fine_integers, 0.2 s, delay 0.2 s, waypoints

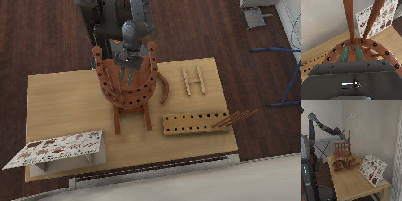R 137 -532 432, -10 -66 -75, -99 15 0, 22. Base. Camera 231 -891 1303, 3 32 -95, 99 12 7
13705,-53168,43202,16429,-19149,6260,2237,0,0,0

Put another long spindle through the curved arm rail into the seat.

26153,-51788,43254,16518,-19210,6126,3037,-24,-8,0
